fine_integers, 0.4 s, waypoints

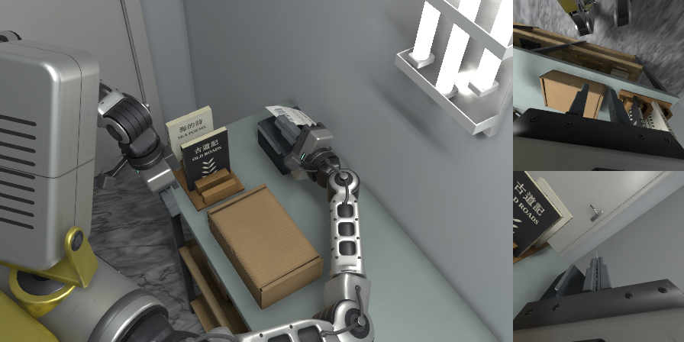R 611 0 169, 36 93 1, 36 -15 92, 0. L 315 53 173, 6 -21 -98, 41 90 -17, 35. Base. Camera -115 -482 1073, 50 38 -77, 59 -81 -1
61149,32,16941,-8248,-20356,-22185,26,31475,5309,17293,6225,29624,-3012,3466,0,0,0

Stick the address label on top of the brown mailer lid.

56184,-8325,17409,-8172,-20398,-22298,0,31471,5306,17292,6243,29498,-3177,3466,-42,4,-3
